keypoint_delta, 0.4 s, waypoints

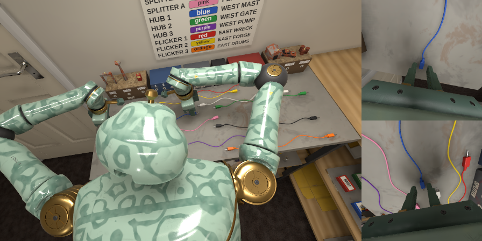R -11 653 436, 17 98 2, -12 0 99, 26. L -395 658 390, -17 99 -2, 13 0 -99, 26. Base. Camera 692, -8 86 51, 100 9 0

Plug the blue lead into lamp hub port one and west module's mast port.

R500500500 L495523499500501500500501500 B500500500
